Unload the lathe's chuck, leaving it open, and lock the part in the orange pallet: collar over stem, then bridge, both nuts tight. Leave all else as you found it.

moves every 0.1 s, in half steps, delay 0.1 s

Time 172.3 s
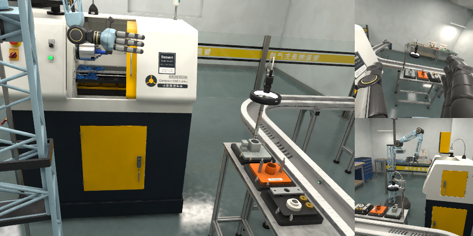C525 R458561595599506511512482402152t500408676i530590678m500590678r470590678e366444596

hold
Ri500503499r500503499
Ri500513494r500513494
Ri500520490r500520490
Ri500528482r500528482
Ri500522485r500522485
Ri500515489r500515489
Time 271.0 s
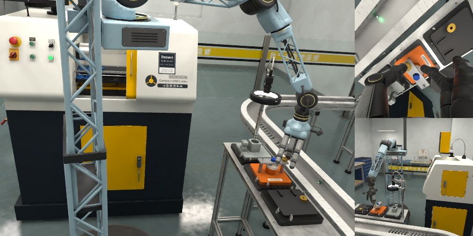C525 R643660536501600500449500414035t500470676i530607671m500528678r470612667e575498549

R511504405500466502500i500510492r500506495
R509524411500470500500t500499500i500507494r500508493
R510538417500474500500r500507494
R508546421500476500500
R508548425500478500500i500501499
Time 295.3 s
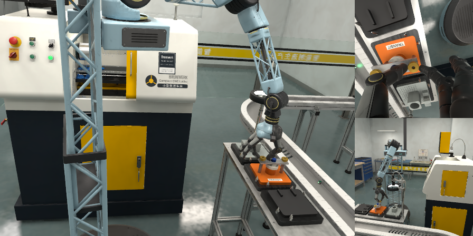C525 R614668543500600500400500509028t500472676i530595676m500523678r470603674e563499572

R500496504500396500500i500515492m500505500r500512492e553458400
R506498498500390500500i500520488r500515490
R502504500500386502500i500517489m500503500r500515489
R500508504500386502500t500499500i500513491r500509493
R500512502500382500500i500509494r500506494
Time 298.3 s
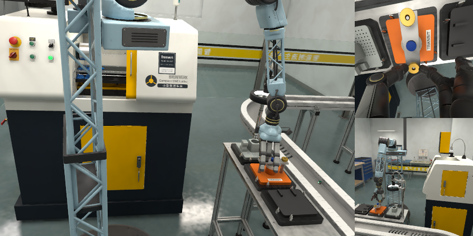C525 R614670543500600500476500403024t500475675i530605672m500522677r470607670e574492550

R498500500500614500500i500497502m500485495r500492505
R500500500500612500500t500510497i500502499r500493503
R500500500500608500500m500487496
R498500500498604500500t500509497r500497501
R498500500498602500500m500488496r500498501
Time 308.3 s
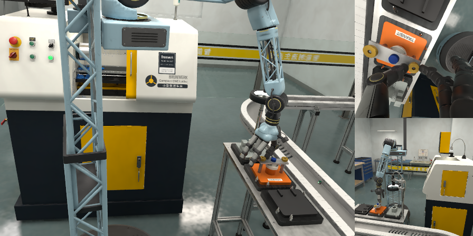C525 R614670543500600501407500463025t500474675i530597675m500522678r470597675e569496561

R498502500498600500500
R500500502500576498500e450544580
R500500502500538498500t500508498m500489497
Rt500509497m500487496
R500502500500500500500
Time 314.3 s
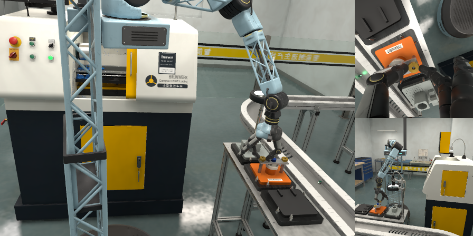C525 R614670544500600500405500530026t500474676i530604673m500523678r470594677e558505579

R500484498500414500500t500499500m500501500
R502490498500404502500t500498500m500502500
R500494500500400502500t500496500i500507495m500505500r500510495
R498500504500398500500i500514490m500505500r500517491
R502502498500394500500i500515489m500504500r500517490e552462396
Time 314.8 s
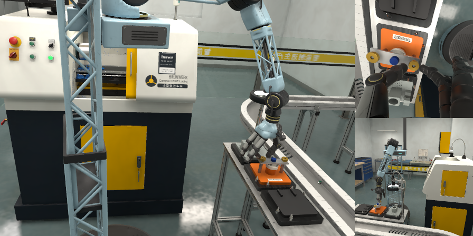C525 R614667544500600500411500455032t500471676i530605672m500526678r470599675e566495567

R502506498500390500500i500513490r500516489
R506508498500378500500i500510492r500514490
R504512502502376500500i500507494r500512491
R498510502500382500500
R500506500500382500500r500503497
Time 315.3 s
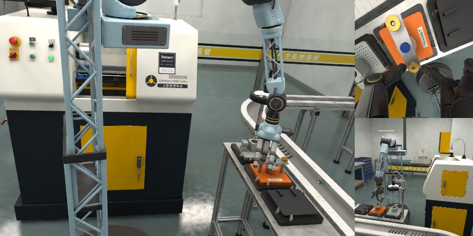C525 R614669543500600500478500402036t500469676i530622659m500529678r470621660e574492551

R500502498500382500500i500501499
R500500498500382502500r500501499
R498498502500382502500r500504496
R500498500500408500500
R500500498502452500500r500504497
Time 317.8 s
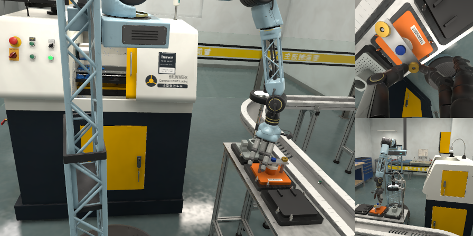C525 R614670543500600500431500427025t500475675i530601674m500522678r470600674e572494556

R498502502500608500500t500508498r500496502
R498500502500604500500i500498500m500487496r500496502
R498502500500602500500
R498502500500602500500t500509497i500497501r500497501
R498502502500586500500e437558599
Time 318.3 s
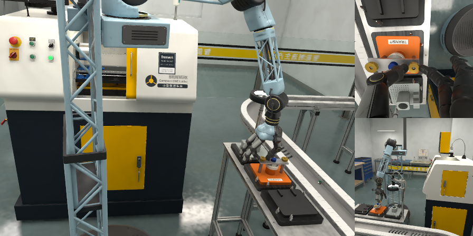C525 R614670543500600500400500502025t500474676i530597675m500522677r470596676e567497565

R500502502500550500500
Rt500508498i500498501m500489497
hold
Rm500490497
Rt500507498m500491497
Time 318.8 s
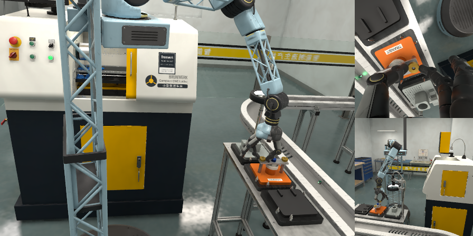C525 R614670543500600501406500533024t500475676i530595676m500522678r470594677e559505577

R500498502t500502499m500496499
R500494502500494500500t500499500i500501500m500499500
R498490500500464500500m500501500e518468475
R498486500498428500500t500499500e547440432
R502484500500404500500m500501500
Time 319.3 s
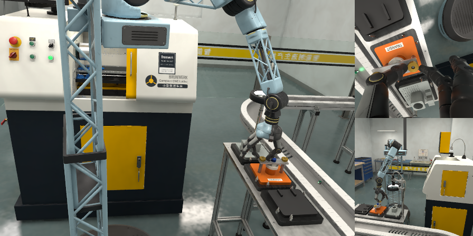C525 R613669544500600500400500510027t500472676i530596676m500523678r470594677e563499572

R504490498500398500500t500498500i500499500m500503500e542458425
R500498500500396502500t500496500i500512494m500505500r500513494
R500498502500394500500i500517491m500505500r500517491
R500502500500392500500i500518489r500517490
R502508498500390500500i500512491r500515490
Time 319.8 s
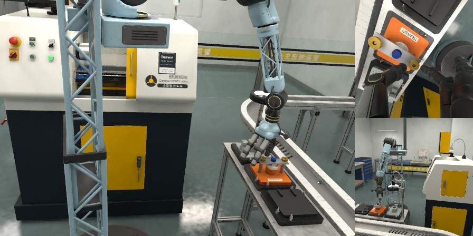C525 R614667544500600500425500434035t500469676i530609670m500528678r470607670e570492559

R502512500500388502500i500506495r500514489
R500514502500388502500i500507494r500511491
R500508500500388500500
R498504498502388500500
R500500500502400500500
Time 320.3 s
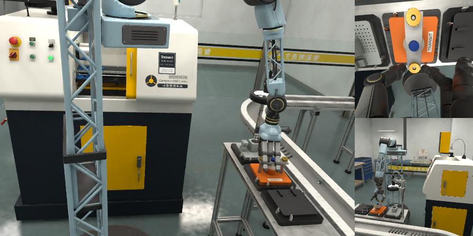C525 R614670543500600500524500403037t500469676i530613667m500529678r470619662e575492546

R502500498500440500500
R500500500
hold
hold
hold
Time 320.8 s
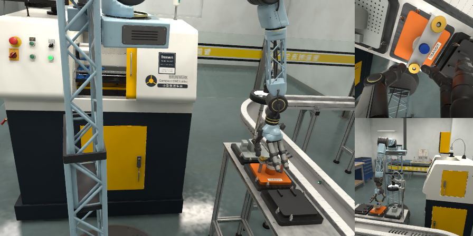C525 R614670543500600500549500413037t500469676i530613667m500529678r470619662e576491543

R500500500
Rt500503500i500512490m500498500r500505495
R500498498500502500500t500505500m500495500
R500498496500504500500t500505500
R500498496500506500500t500505500m500496500
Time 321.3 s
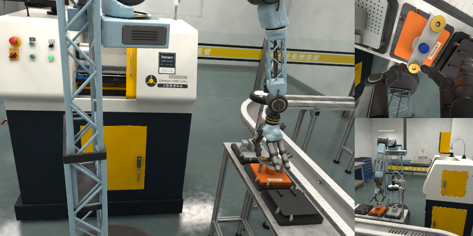C525 R614670543500600500548500412031t500471676i530620661m500526678r470619662e576491543

R500500498500506500500t500505499i500503497m500494499r500505496
R500500500500506500500t500510497i500499501m500486495r500501499
R500500500500516500500t500511496i500494505m500484494r500496503
R500500500500548500500t500509496i500492506m500487495r500492506
R500500500500580500500t500510497i500491507m500487496r500493505
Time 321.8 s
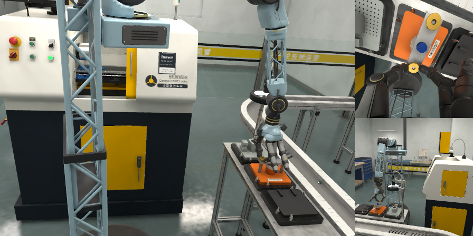C525 R614670543500600500538500408024t500474676i530618663m500522677r470615665e576491544

R498500500500596500500i500493505r500496503
R498500500500588500500t500511497i500493505m500486495
R498500500500552500500t500510497i500496503m500486495r500501499
R500500500500518500500t500509498i500496502m500487496
R500500498500502500500t500508498i500499501m500488496
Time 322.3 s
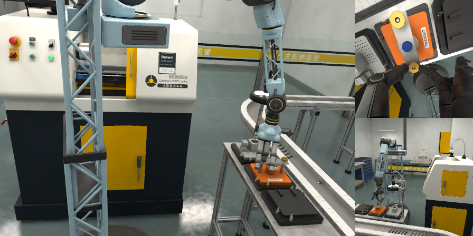C525 R614670543500600500477500403024t500475675i530608670m500522677r470608670e574492551

Rt500507498r500497502
Rt500506498i500504498m500490497r500496503
Rt500503499i500502499m500496499r500498501
R500500500500496500500t500500499i500499500m500500501r500501499
R500500500500470500500t500499500m500501500r500504497
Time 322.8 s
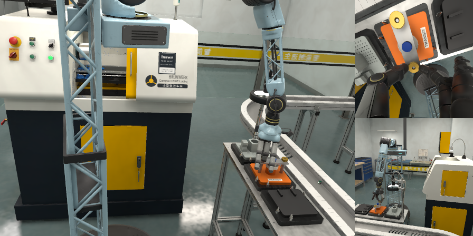C525 R614670543500600500478500403025t500474676i530606671m500523678r470603673e574492550

R500502502500434500500i500498501r500505497
R500502502500412500500t500499500i500501500m500501499
R500500502500406500500t500498500i500502499m500502499r500505496
R500498502500430500500t500495500m500504500r500505497
R500500500500466500500t500496500r500502498
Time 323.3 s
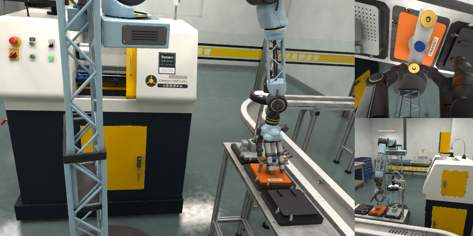C525 R614670543500600500537500407030t500473676i530606672m500525677r470606671e576492545

Ri500505497m500502500r500502498
Ri500511492m500501500r500513490
Ri500512491r500513491
Rt500502500i500514488m500498500r500520485
R500500498500502500500t500506500m500495500
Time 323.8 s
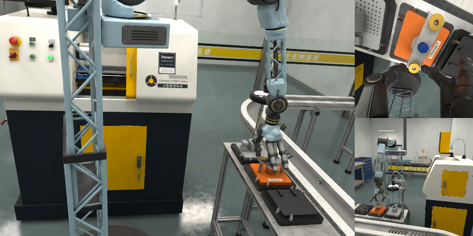C525 R614670543500600500544500410036t500469676i530616664m500528678r470613667e576492544

R500502498500504500500
R500502498500506500500m500496500
R500500500500506500500t500501500m500496500
R500500500500506500500t500502500m500498500
R500500500500506500500t500511497i500497503m500485495r500499500
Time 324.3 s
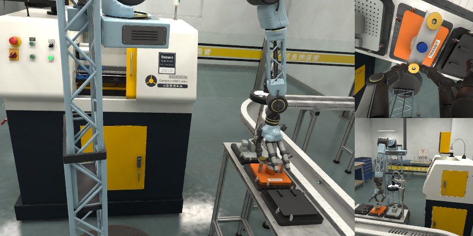C525 R614670543500600500540500408027t500474676i530624657m500523678r470623659e576492544

R500500500500506500500t500519493i500495505m500472488r500496504
R500500500500506500500t500524490i500493506m500466484r500492506
R500500500500506500500i500492506r500492506
R500498500500514500500t500524490i500492506m500466484r500492506
R500498498500536500500i500492506r500492505
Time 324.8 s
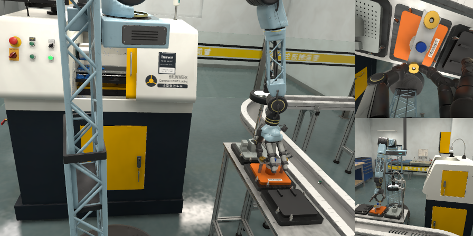C525 R614670543500600500536500407022t500476675i530616664m500522677r470614666e576492544

R500500498500550500500i500492505r500492505
R500500500500538500500i500492505r500494504
Ri500492505r500493504
Ri500492505
Ri500492505r500497502
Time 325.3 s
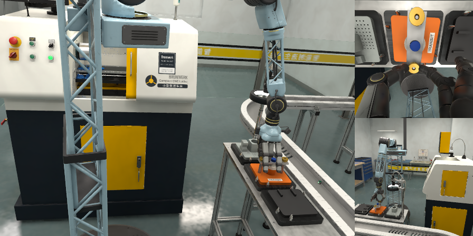C525 R614670543500600500511500401022t500476675i530605671m500522677r470603673e575492547

Ri500493503r500497501
hold
R502500498500512500500
R502500498500530500500i500498501r500497501
R500498500500536500500r500496502
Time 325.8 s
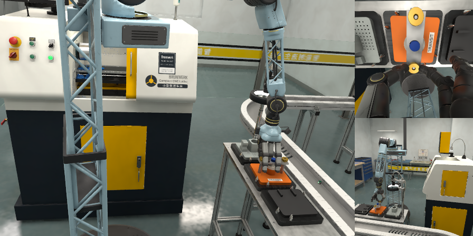C525 R614670543500600500504500400023t500476675i530596675m500522677r470598675e575493548

hold
R500500500
hold
hold
hold
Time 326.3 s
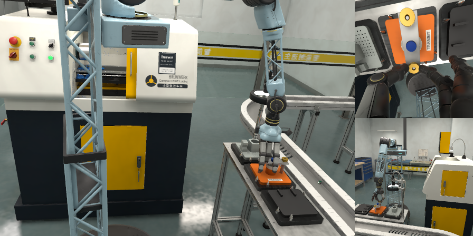C525 R614670543500600500495500400023t500476675i530595676m500522677r470595677e574493549

R500498500502522500500
R500500500502540500500
R500500500500534500500
hold
R496500500500504500500
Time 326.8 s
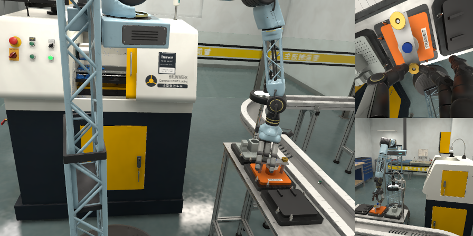C525 R615670543500600500477500403023t500476675i530595676m500522677r470595677e574493551

hold
hold
R496500500500514500500
R496500500500526500500
R494500500500522502500
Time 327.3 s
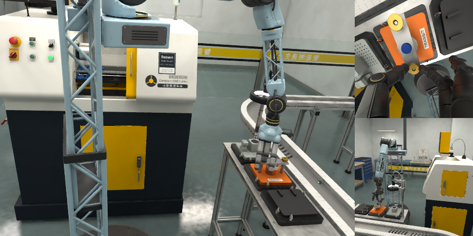C525 R615670543501600500469500405022t500476675i530595676m500522677r470595677e573493552

hold
hold
R494500500500502500500t500517494m500473489
Rt500506498m500490497
Rt500499500m500500501
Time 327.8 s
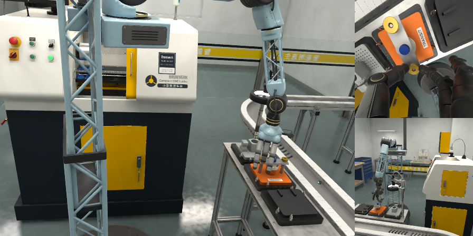C525 R615670542501600500465500406022t500476675i530595676m500522678r470595677e573493553

R492496503m500501500
R494472502t500499500
R494444500m500500499
R490424499t500498499m500502499
R476420496t500493500i500514492m500507500r500515492
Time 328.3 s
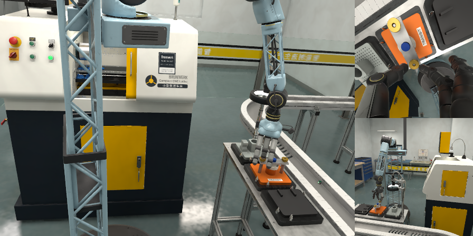C525 R613661543501600500464500407026t500474675i530595676m500524678r470595677e572484553

R462416495t500490500i500520489m500510500r500520488
R447412494t500488501i500520488m500512501r500521487
R437412493t500487500i500517488m500512500r500516489
R433410491t500487500i500511491m500512500r500511491
R431410491t500487500i500508493m500512500r500507494
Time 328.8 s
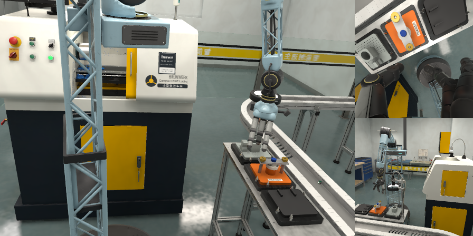C525 R601639541501600500464500407057t500459676i530620661m500540678r470620661e568459549

R437416491t500487500m500512500
R458446495t500487500i500502498m500512500r500503498
Rt500487500m500512500
R498500500t500487500m500512500
Rt500487500m500512500
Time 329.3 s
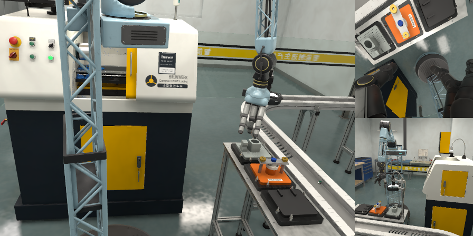C525 R592628540501600500464500407093t500441676i530624657m500557678r470624658e564446546

Rt500487500m500512500r500501499
Rt500487500m500512500
Rt500487500m500512500
Rt500488500m500512500
Rt500488500m500511500
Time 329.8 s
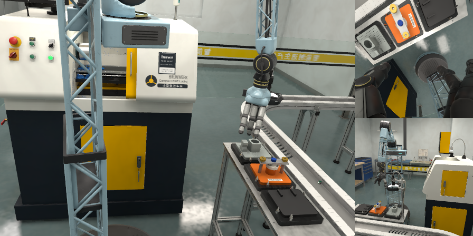C525 R592628540500600500464500407126t500425676i530624657m500574678r470623658e564446547

Rt500487500m500511500
Rt500488500m500511500
Rt500493500
Rt500497500
Rt500498500
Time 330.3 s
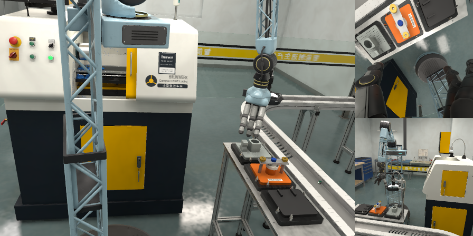C525 R592628540500600500464500407152t500409676i530624657m500591678r470623658e564447547

hold
hold
hold
hold
hold
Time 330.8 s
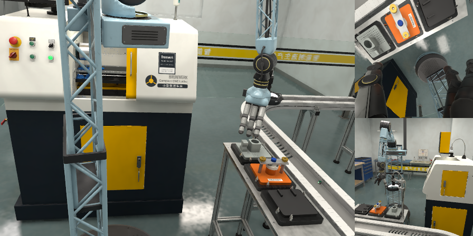C525 R592628540500600500464500407152t500407676i530624657m500590678r470623658e564447547

done
